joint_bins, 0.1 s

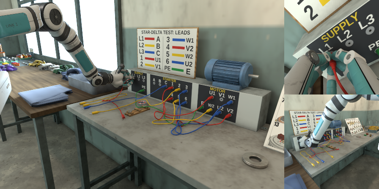R joints -43 71 71 -146 47 -20, 754 503 103, 94 31 -17, -16 -6 -99, 11, tips 0 -11 147, 13 -4 148, 10 13 147, -8 11 149, -12 -3 148. Torso joints 701. Camera 290 -667 403, 40 86 -31, 91 -42 -1

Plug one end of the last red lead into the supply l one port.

128 129 126 128 127 127 0 128 135 122 115 132 118 120 117 119 136 117 118 138 131 118 128
